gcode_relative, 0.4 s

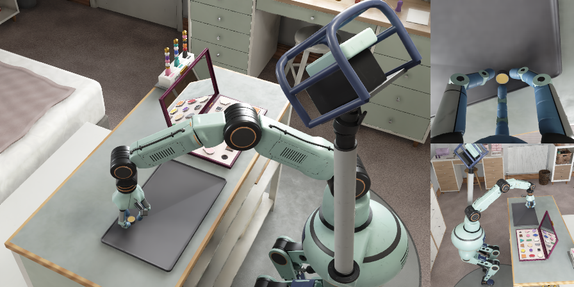R 536 316 26, 1 0 -100, 82 57 1, 32, tips 0 -24 146, 20 12 147, -21 12 147. Base. Camera -97 1076 1272, 30 -66 -69, -90 -44 2

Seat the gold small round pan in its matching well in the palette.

G91 G1 X0.0 Y0.1 Z-2.0 A0.0 B0.0 C0.0 S22.9
M100 (thumb) 0.0 4.0 0.0
M100 (index) -4.0 -2.6 0.3
M100 (middle) 3.7 -2.3 -0.2
